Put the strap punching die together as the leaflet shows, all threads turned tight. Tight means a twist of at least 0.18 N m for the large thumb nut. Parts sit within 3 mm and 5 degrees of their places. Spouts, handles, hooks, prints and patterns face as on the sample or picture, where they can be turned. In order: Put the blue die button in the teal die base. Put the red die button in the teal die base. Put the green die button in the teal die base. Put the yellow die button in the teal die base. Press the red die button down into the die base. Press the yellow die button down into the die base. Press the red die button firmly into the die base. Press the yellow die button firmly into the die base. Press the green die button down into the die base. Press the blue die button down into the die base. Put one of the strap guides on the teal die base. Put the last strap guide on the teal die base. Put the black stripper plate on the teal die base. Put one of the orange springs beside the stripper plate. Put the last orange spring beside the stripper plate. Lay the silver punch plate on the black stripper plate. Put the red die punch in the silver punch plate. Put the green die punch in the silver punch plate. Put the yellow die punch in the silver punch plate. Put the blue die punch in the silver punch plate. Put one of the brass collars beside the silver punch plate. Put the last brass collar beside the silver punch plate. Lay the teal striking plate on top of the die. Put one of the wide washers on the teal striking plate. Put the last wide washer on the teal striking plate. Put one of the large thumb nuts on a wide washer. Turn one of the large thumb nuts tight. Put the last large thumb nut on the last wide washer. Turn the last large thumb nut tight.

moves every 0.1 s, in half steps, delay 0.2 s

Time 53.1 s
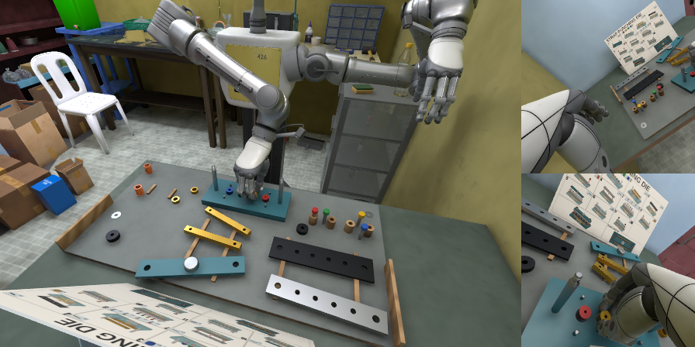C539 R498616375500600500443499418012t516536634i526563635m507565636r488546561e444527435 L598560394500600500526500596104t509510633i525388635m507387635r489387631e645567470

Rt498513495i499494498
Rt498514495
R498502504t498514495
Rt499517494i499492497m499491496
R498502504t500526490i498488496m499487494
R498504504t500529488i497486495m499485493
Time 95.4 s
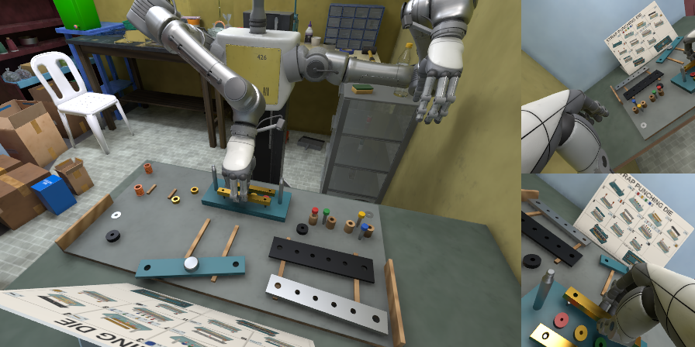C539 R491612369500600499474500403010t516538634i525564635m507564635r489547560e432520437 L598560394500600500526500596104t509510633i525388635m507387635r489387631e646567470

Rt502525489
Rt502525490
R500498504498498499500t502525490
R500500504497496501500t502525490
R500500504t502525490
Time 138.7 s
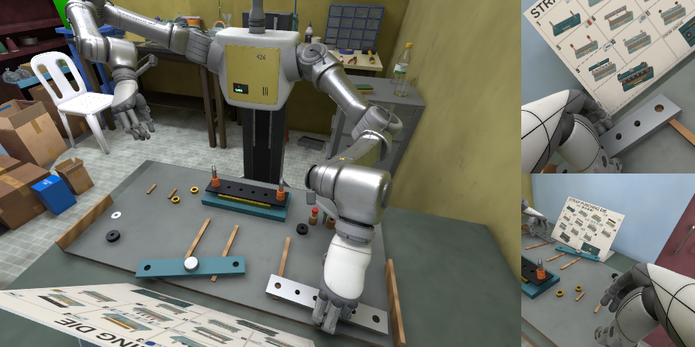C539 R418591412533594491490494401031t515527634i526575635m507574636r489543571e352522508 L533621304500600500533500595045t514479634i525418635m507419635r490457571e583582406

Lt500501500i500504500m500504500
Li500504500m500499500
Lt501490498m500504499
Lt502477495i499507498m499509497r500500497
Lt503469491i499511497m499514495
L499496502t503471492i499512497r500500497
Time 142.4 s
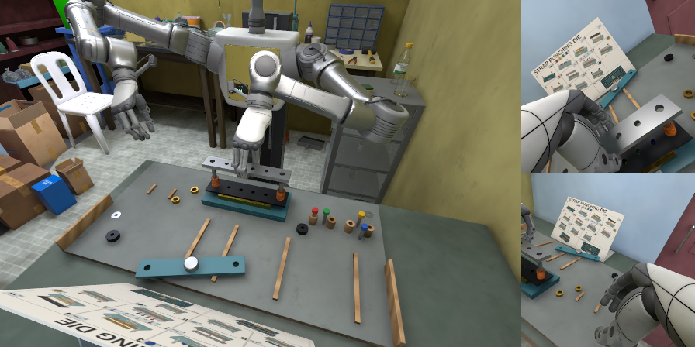C539 R418591412533594491490494401031t515527634i526575635m507574636r489543571e352522508 L493595376500600499526501597034t515474634i526424635m508424635r489454560e584574405

L501508503t502472491
L501506503t502472491
L501502503t502472491
L501500503t502472491
L501498503t502472491
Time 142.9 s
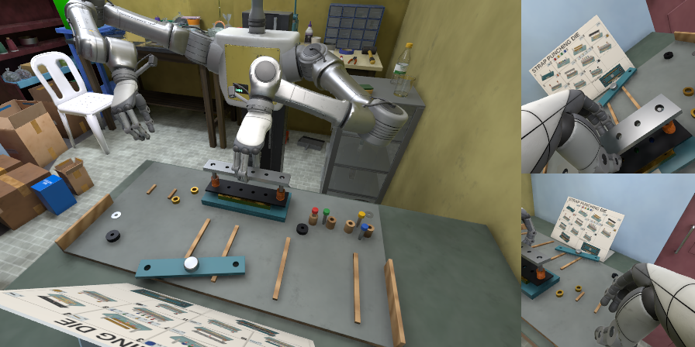C539 R418591412533594491490494401031t515527634i526575635m507574636r489543571e352522508 L493598376500600499526501597034t515474634i526424635m508424635r489454560e584576406

L502498501t502472491
L502498501t502472491
L503498504t502472491
L503500504t502472491
L501502503t502472491
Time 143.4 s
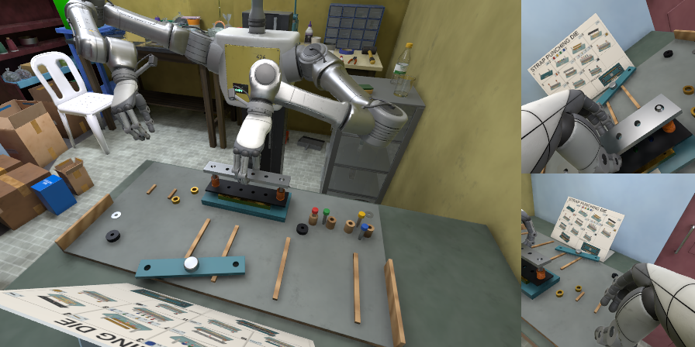C539 R418591412533594491490494401031t515527634i526575635m507574636r489543571e352522508 L493599375500600500526500597034t515474634i526424635m508424635r489454560e584577406

L501504503t502472491
L501506503t502472491
L501504503t502472491
Lt502472491
Lt502472491m499515495
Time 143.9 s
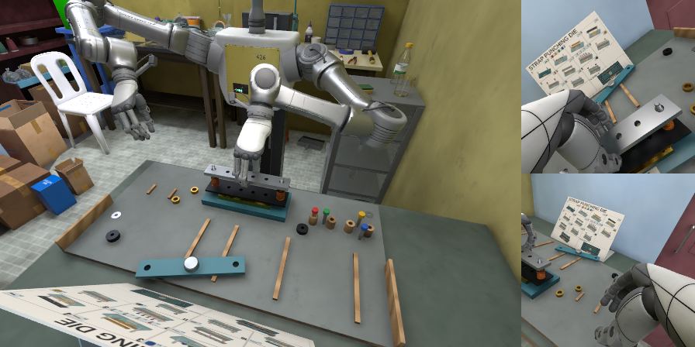C539 R418591412533594491490494401031t515527634i526575635m507574636r489543571e352522508 L493602376500600500526500597034t515474634i526424635m508424635r489454560e585579406

Lt502472491
Lt502472491
L501500503t502472491i499513497
L501510503t502472491
L502514501t502472491
L502510501t502472491
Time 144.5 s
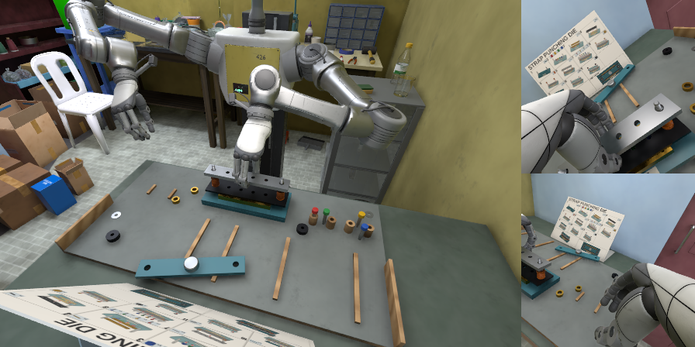C539 R418591412533594491490494401031t515527634i526575635m507574636r489543571e352522508 L493602376500600499526501597034t515474634i526424635m508424635r489454560e585579406

L503504504t502472491
Lt502472491
L501494503t502472491
Lt502472491
Lt502472491
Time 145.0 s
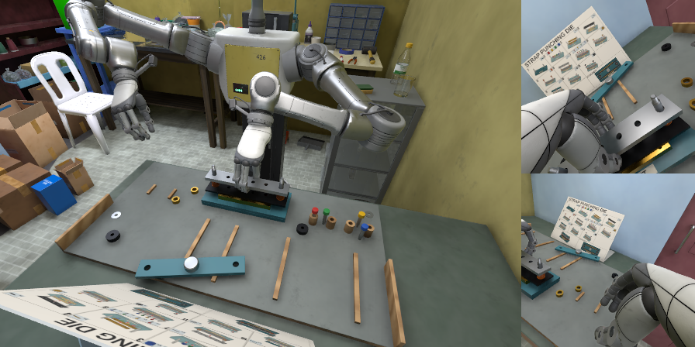C539 R418591412533594491490494401031t515527634i526575635m507574636r489543571e352522508 L493606376500600500526501597034t515474634i526424635m508424635r489454560e585582407

L501498503t501486497i499507499m499508498
Lt500501500i500501500m500501500
Li500499500m500499500
hold
Lt500499500i500499500m500499500
Lt500500499i500499500m500499500
Lt499504500i500495500m500495500
Lt499508500i500493500m500493500r500502505
Lt499506500m500495500r500501506
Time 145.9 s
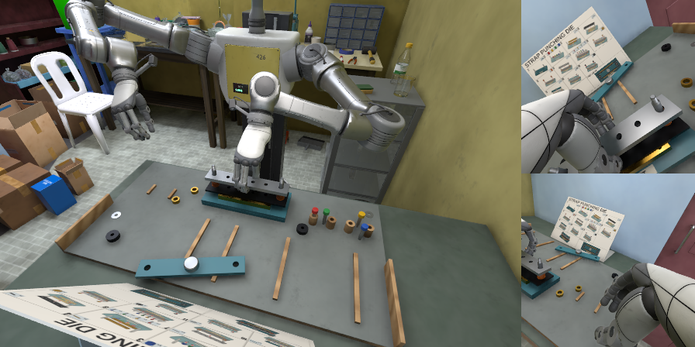C539 R418591412533594491490494401031t515527634i526575635m507574636r489543571e352522508 L493606376500600499526501597039t514477634i526422636m508422636r489454560e585582407

Lt500502500i499498500r500501506
Lr500501506
hold
Lm499501500r500501504
hold
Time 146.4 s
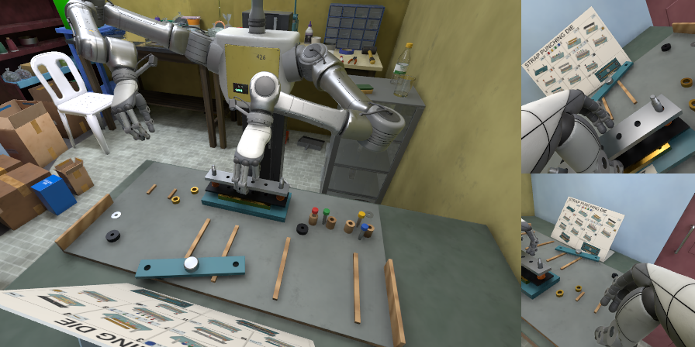C539 R418591412533594491490494401031t515527634i526575635m507574636r489543571e352522508 L493606376500600499526501597051t513483634i526416636m508416636r489455567e585582407

L502494501
L502488501
L502480501
L503474504
L501476503
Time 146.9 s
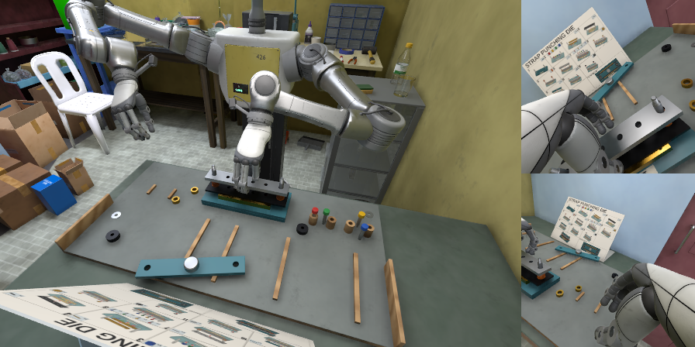C539 R418591412533594491490494401031t515527634i526575635m507574636r489543571e352522508 L493605376500600499526501597049t513482634i525416636m507417636r489456571e585581407

hold
hold
hold
hold
L506476501t500498500i500502500m500503500
L512456499t501495500i500506500m500506500
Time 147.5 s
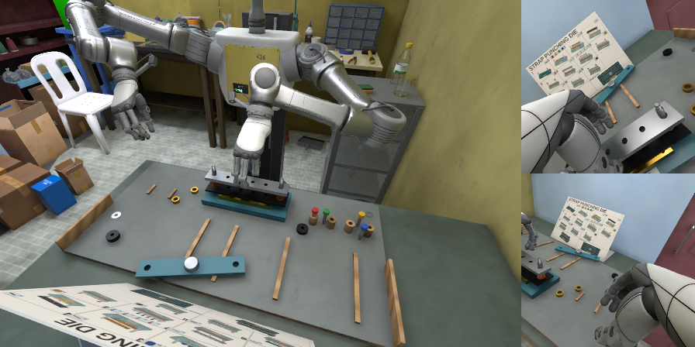C539 R418591412533594491490494401031t515527634i526575635m507574636r489543571e352522508 L493601376500600499526501597049t513482634i525416636m507417636r489456571e585579406

L532450488500502500500t501492500i500509500m500509500
L557460478t502489500i500510500m500506499
L580478466500504500500t501496500i500506500m500506499e571478528
L593494462500506500500t501496500i500505500m500504500e585482540
L599500458500506500500i500502500m500501500e584490546
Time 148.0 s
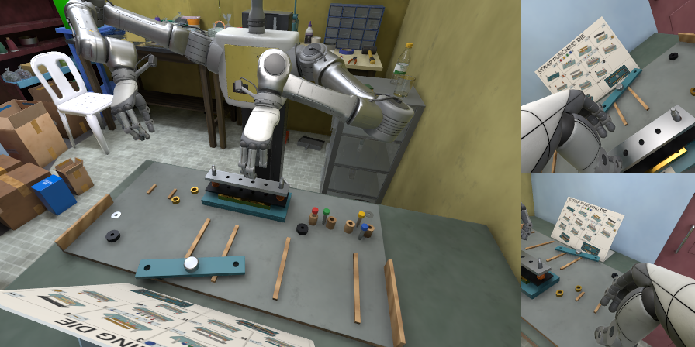C539 R418591412533594491490494401031t515527634i526575635m507574636r489543571e352522508 L499592373500600499527500596034t514475634i525425636m507425636r489456571e590574407

L599502458500506500500t501489497i500506498m500504498r500500498
L596508459500506500500t500498500i500501500m500501500r501500500
L590518463500504500500t500495499i500503499m500503499r500500499
L573542470500504500500t500490497i499505498m500506498r500500498
L552562478t499500500i500499500m500500501r500500501
